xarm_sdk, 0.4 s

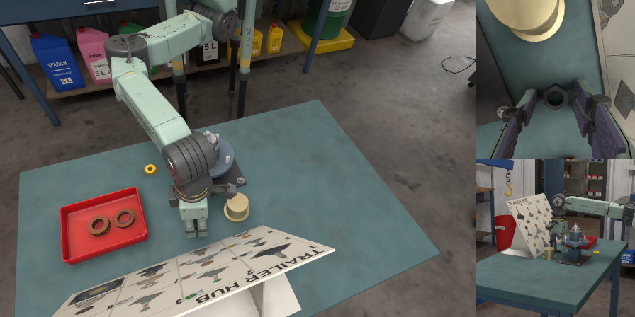R 833 -103 20, 0 0 -100, 100 -3 0, 48. Base. Camera 1107 -88 642, -57 14 -81, 15 99 7
arm.set_servo_cartesian([833.4, -102.7, 20.1, 179.9, 0.2, 88.2])
arm.set_gripper_position(337)
base.move(0.0, 0.0, 0.0)

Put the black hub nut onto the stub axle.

arm.set_servo_cartesian([833.4, -102.7, 20.4, 179.9, 0.2, 87.9])
arm.set_gripper_position(131)
base.move(-0.2, 0.1, 0.0)
